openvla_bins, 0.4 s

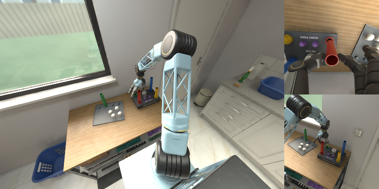R -31 -30 1033, -6 73 68, -90 26 -36, 28, tips 0 -27 175, 30 95 176, 0 25 177, -30 102 173. Base. Camera 938, 0 -72 -69

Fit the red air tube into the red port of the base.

129 134 132 128 128 128 23 128 128 128 128 128 128 128 128 128 128 128 128 128 128 128
